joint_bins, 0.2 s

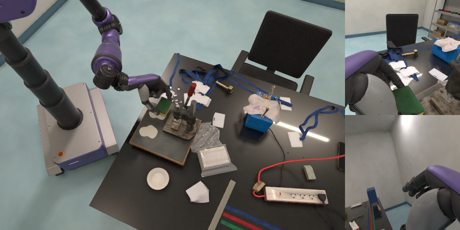R joints 15 23 -26 136 28 -51 58, 633 -16 494, 24 84 -48, 90 -1 43, 168, tips 26 -19 216, 37 182 218, 7 183 219, -22 184 213, -49 181 180. L joints -13 18 -6 125 -37 -105 133, 503 627 123, 55 32 -78, 50 -87 0, 51, tips 26 -26 218, 26 -131 220, 11 -76 127, -17 -70 114, -37 -68 103. Torso joints 618. Camera 1115 429 1169, -45 18 -88, 38 93 0

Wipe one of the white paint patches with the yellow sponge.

128 128 128 128 128 128 128 255 128 128 128 128 128 128 128 128 128 128 128 128 128 128 128 124 121 136 128 130 139 128 54 128 128 128 128 128 128 128 128 128 128 128 128 128 128 128 128
